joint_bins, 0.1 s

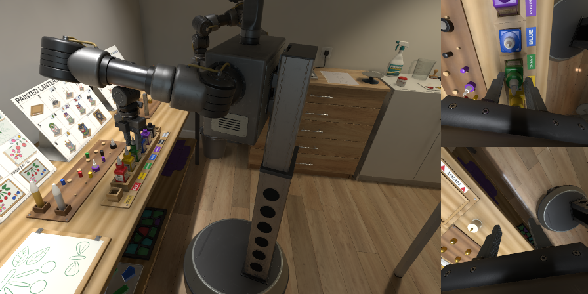R joints 128 63 -132 120 -76 11 -117, 416 -443 175, 0 0 -100, -98 18 0, 50. L joints 103 23 -114 122 -68 0 92, 431 162 100, 1 0 -100, -100 8 -1, 37. Torso joints 729. Base. Camera -164 882 668, 26 -80 -54, -94 -34 5

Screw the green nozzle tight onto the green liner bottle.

128 128 128 128 128 128 128 117 127 128 130 128 126 128 170 86 128 128 128 128
